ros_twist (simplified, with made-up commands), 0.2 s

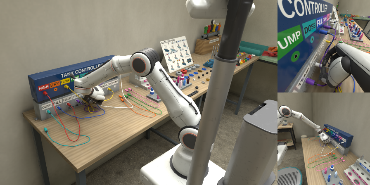R 802 85 35, 51 5 -86, 11 -99 0, 0, tips 25 55 154, 29 78 157, 9 61 103, -14 57 92, -30 56 83. Base. Camera -294 652 746, 66 -60 -46, -65 -76 6

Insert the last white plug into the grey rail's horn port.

twist: {linear: {x: 0.000, y: 0.000, z: 0.000}, angular: {x: 0.00, y: 0.00, z: 0.00}}
gripper: {position: 0.000}
thumb: {thumb_x: 0.011, thumb_y: 0.036, thumb_z: -0.029}
index: {index_x: 0.012, index_y: -0.037, index_z: -0.029}
middle: {middle_x: 0.000, middle_y: 0.004, middle_z: -0.012}
ring: {ring_x: 0.000, ring_y: 0.000, ring_z: -0.010}
little: {little_x: 0.004, little_y: 0.005, little_z: -0.011}
cmd_vel: {linear: {x: 0.000, y: 0.000}, angular: {z: 0.00}}
